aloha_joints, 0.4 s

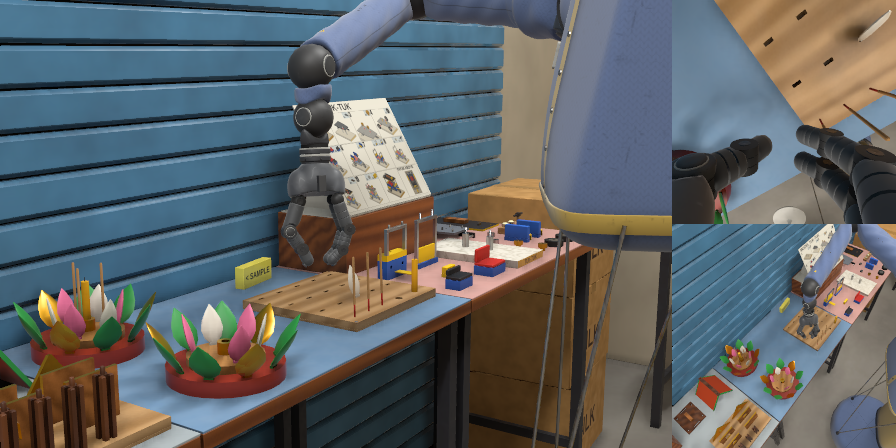R joints 104 54 -122 126 -63 0 -47, 574 -270 127, -5 13 -99, -91 -42 0, 23, tips 0 -24 177, 15 22 178, -15 22 178. Torso joints 815. Base. Camera 274 1370 503, 16 -97 -19, -99 -16 -1
[1.810, 0.937, -2.131, 2.191, -1.095, -0.001, -0.815, 0.15, 0.000, -0.024, 0.177, 0.015, 0.022, 0.178, -0.015, 0.022, 0.178, 0.815, 0.000, 0.000, 0.000]

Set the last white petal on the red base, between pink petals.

[1.798, 1.174, -2.157, 2.089, -1.113, 0.124, -0.524, 0.15, 0.000, -0.024, 0.177, 0.015, 0.022, 0.178, -0.015, 0.022, 0.178, 0.817, 0.000, 0.000, 0.000]
